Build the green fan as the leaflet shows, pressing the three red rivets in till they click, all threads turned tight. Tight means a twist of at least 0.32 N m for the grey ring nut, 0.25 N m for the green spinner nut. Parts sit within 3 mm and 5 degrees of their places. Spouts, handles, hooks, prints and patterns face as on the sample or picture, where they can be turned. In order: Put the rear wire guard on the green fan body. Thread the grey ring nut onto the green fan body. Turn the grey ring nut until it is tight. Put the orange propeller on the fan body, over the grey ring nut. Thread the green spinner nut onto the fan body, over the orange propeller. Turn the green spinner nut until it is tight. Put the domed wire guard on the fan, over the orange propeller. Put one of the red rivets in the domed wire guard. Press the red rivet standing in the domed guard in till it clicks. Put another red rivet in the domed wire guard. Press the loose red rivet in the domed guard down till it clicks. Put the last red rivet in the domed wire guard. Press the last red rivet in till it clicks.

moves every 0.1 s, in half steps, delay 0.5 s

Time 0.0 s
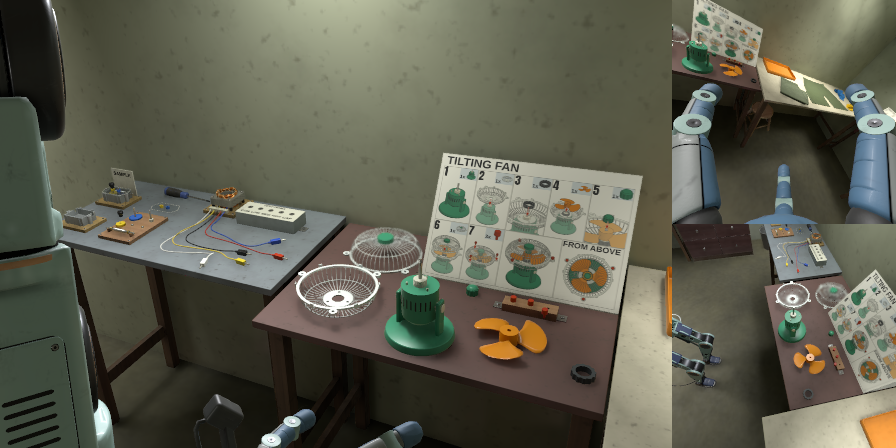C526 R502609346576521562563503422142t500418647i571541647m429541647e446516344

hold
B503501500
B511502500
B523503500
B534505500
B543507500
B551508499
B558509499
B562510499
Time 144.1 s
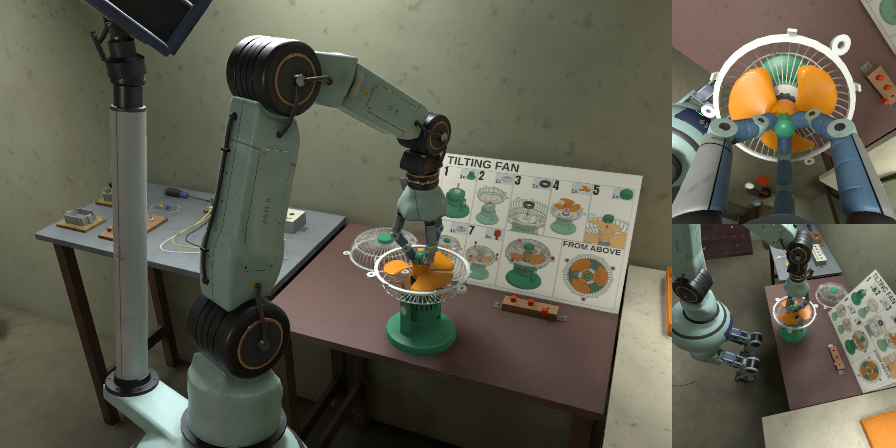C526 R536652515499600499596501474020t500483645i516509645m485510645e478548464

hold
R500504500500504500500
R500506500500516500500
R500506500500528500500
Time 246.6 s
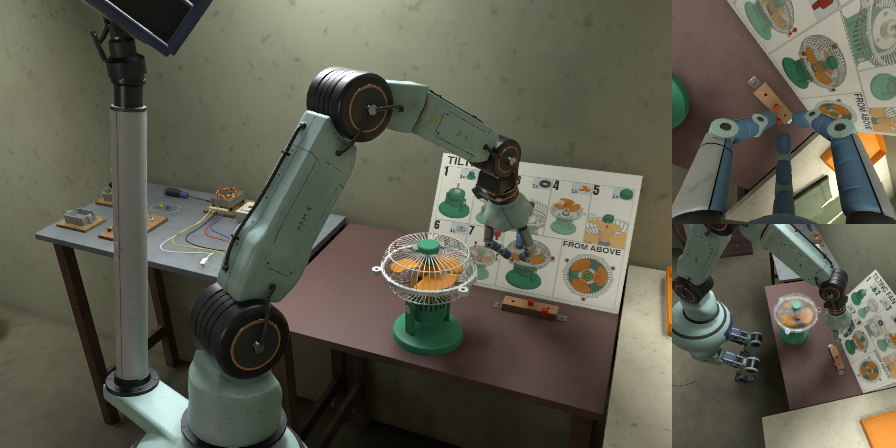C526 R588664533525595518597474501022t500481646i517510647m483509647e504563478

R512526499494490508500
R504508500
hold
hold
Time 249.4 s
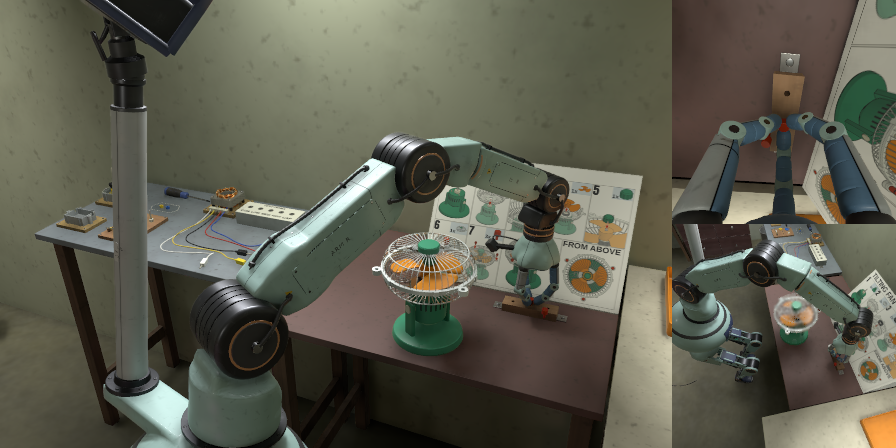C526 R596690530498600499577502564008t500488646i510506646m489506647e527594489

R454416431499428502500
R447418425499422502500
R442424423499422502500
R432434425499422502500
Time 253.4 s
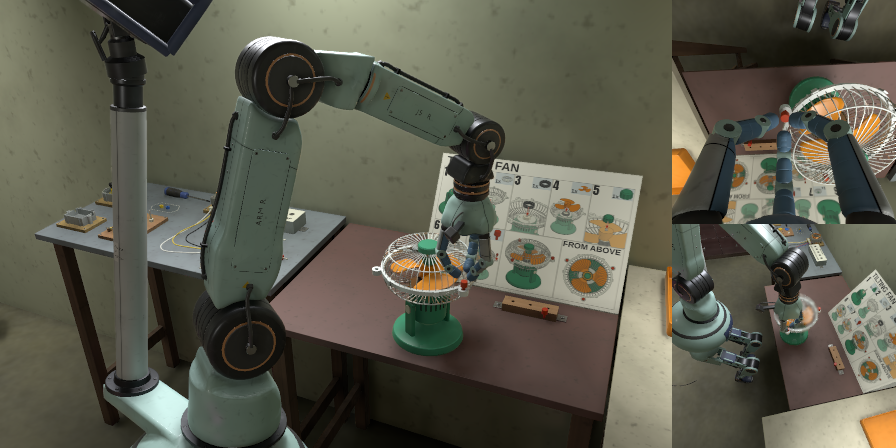C526 R553647491497600500447498585015t500484646i514507646m487508646e480548461

R511570481
R504582493
R500584500
R499576502
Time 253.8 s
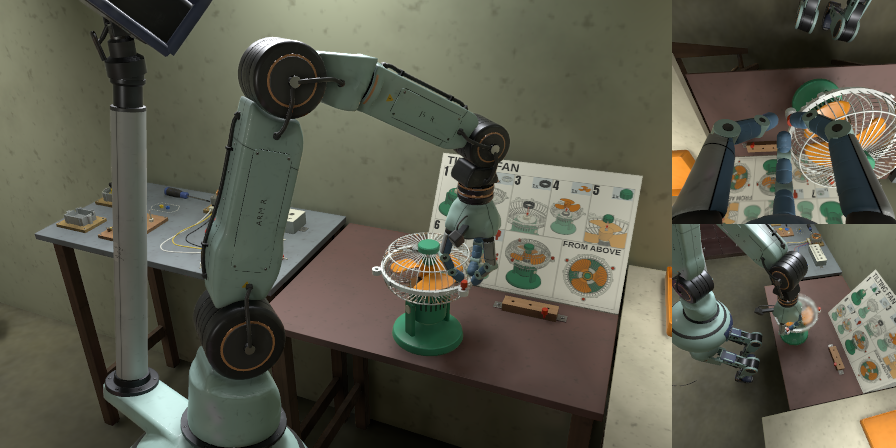C526 R555648488497600500447498585017t500483646i514508646m486508646e481548461

R499562502
R499544502
R499526502
R498514504
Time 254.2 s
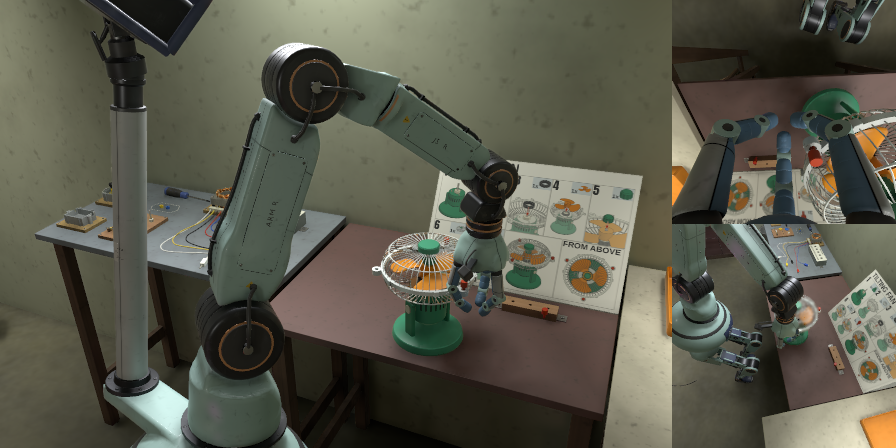C526 R557664485497600500447498585017t500483646i515508646m486508646e488551463

R496514503
R497514501500500500500
hold
hold
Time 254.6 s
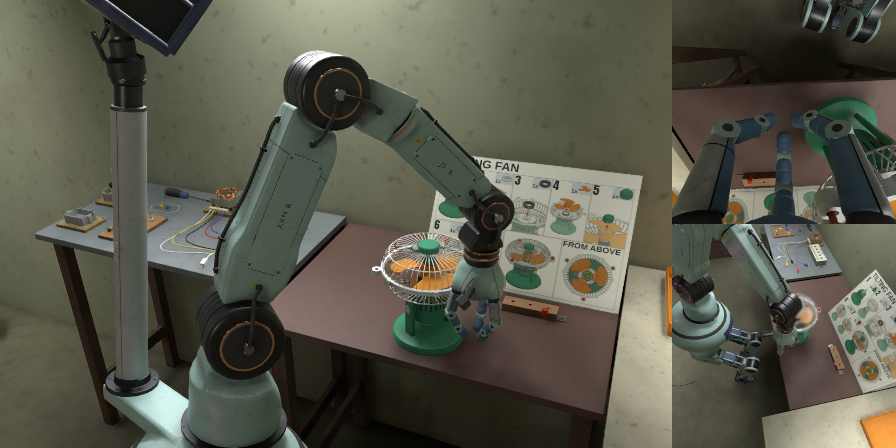C526 R557676485497600500447498585017t500483646i515508646m485508646e496554466

hold
R497516501
R495520502
R494524504
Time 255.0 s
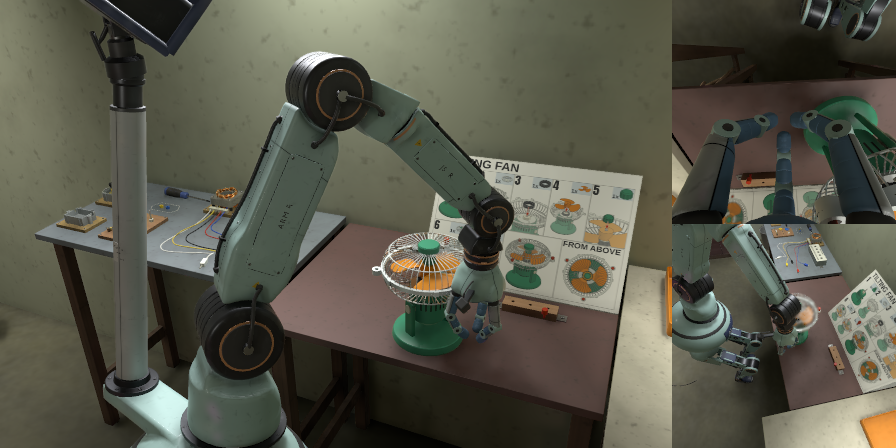C526 R557677485496600502447496585017t500483646i515508646m485508646e496555466

R494528504
R496530503
R496530503
hold
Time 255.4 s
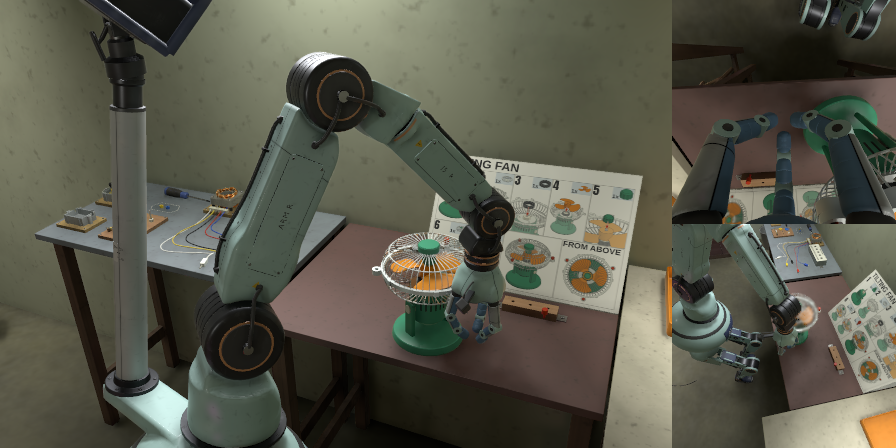C526 R557677486496600503447496585017t500483646i515508646m485508646e497555466

hold
R496520498
R498510495
R501502494
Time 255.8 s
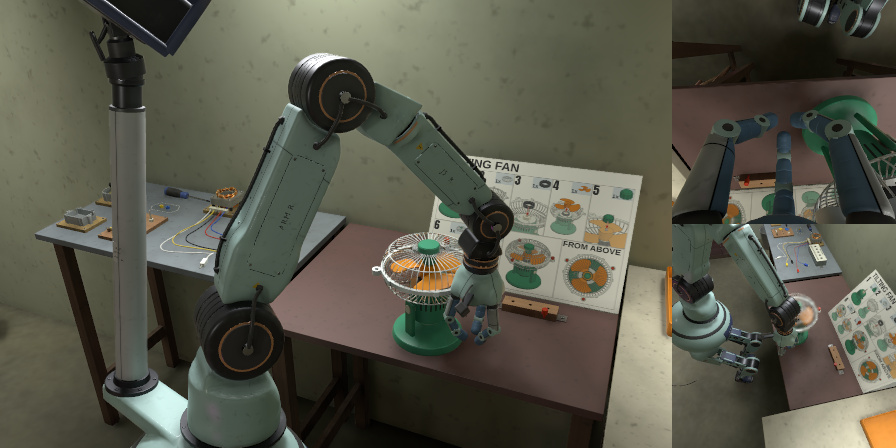C526 R556679486496600504447494585017t500483646i515508646m485508646e497555466

R504494493
R503490495
R502488496
R502492501
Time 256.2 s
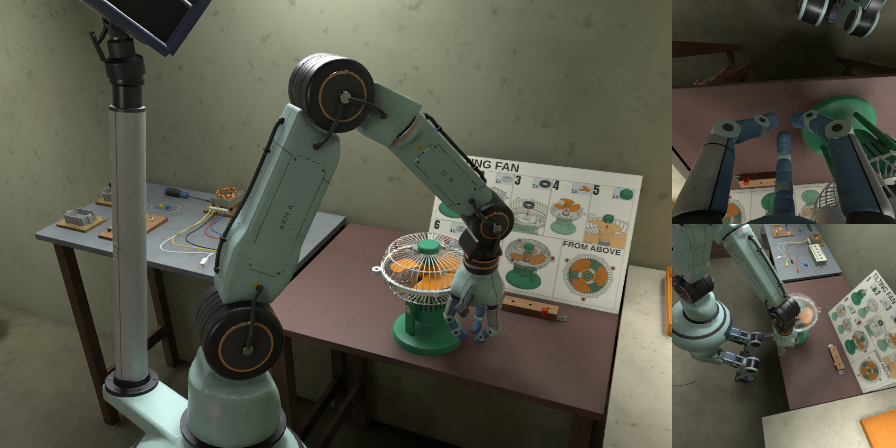C526 R556679486495600505447494585017t500483646i515508646m485508646e497555466

R502496501
hold
hold
R500476500t500498500i501501500m498501500
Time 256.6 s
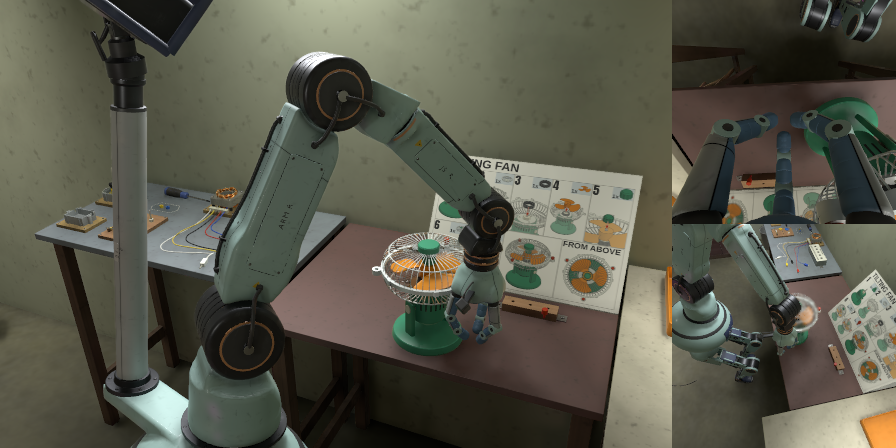C526 R557677485497600501447497585017t500483646i515508646m485508646e496555466

R501452498
R499434497m499501500
R498426499
R497424505502500501500
R494432513503500504500
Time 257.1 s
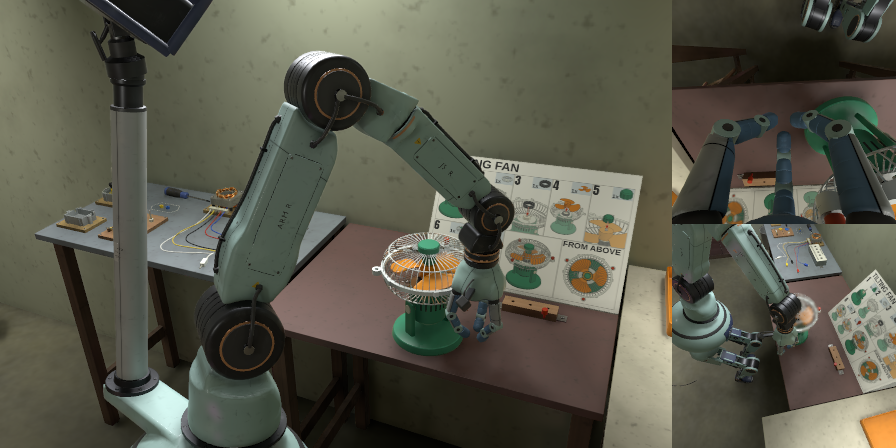C526 R557676485497600501447498585017t500483646i515508646m485508646e496554466

R487460523505500504500
R482490527507500504500
R487506523
R490512515
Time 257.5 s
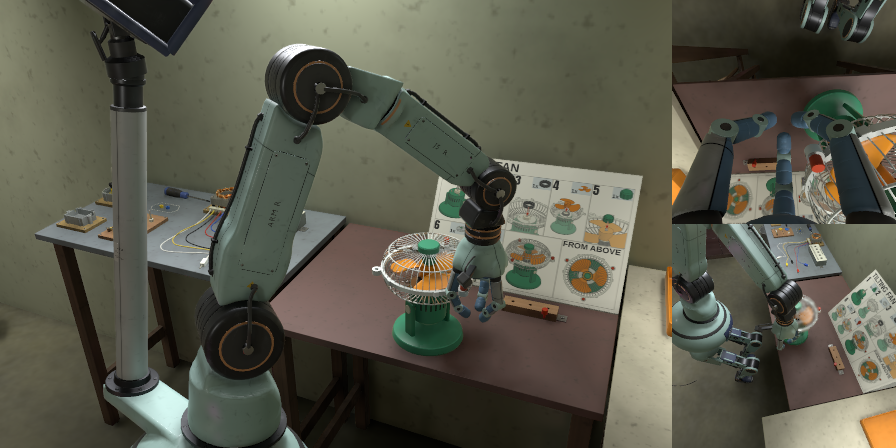C526 R557662485497600501447498585020t500482646i515509646m484509646e488551463

R496510507501500503500
hold
hold
hold
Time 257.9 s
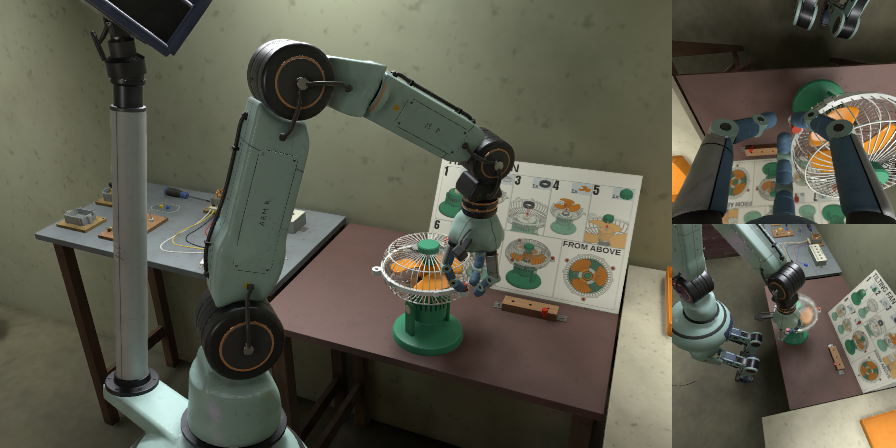C526 R555653489495600504447494585020t500482646i516509646m484509646e483549461

R499500502t500504500i496498500m504498500
hold
R499500502i496498500m504498500
R499500502t500504500i501500500m504497500
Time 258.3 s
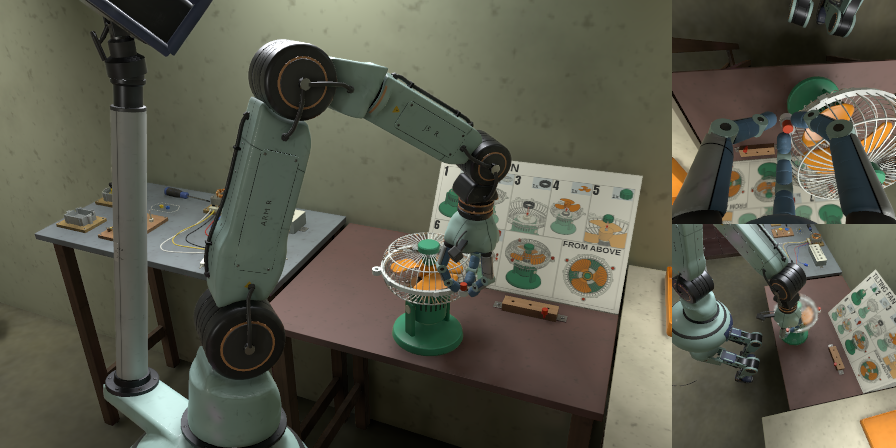C526 R553655491494600505447492585020t500482646i516509646m484509646e484549462

R499500502t500504501i501500500m504497500
R499500502m500500499
Rt500504500m499501499
Rt500506500
R500498500t500503498i495498498m506497498
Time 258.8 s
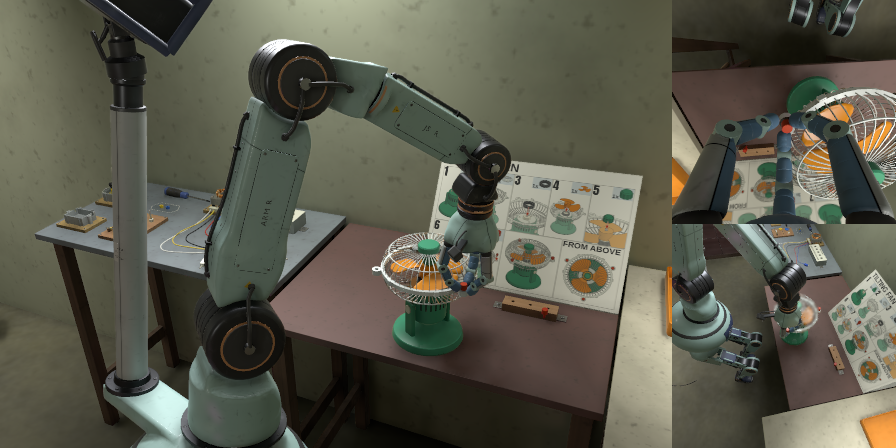C526 R553655491494600505447492585014t500485646i513508647m487508647e484549462

R499494502t500505497i493497497m509495497
Rt500505496i492496496
Rt500507496i492496496m509496496
Ri491495495m509495495
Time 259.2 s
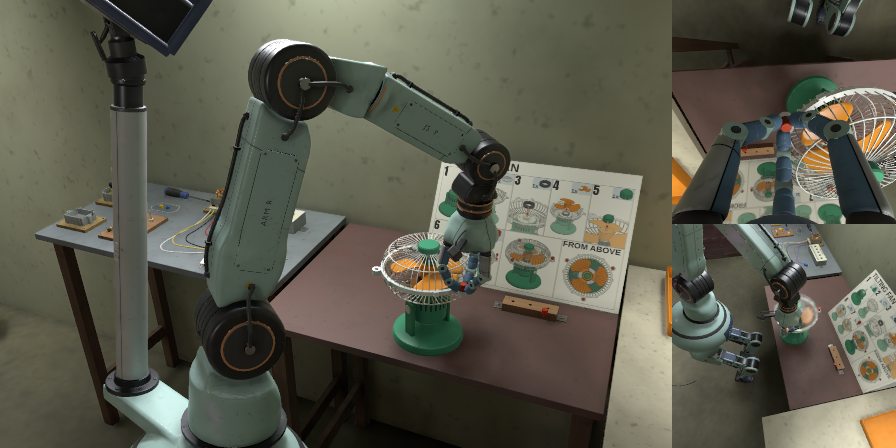C526 R553655492494600505447492584011t500489647i514508647m488507646e484549462

Rt500508496i490495495m510495495
Ri489494494m511494494
hold
hold
hold
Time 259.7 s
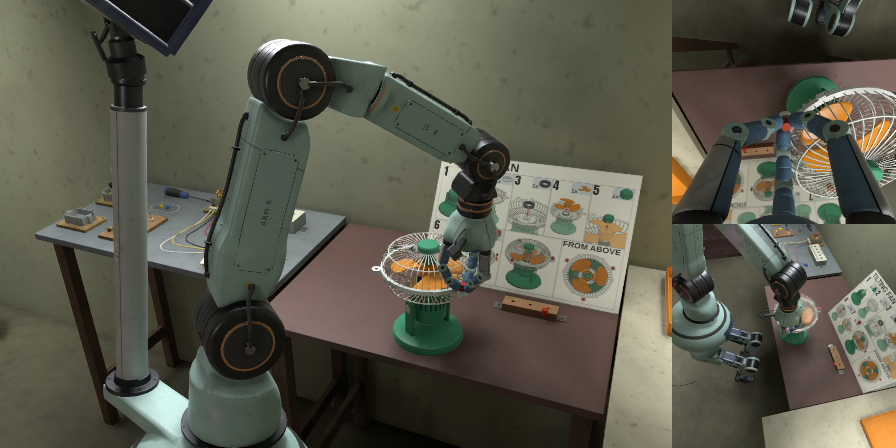C526 R553654492494600505447492584008t500490647i513507646m490505646e484549462

hold
hold
hold
hold
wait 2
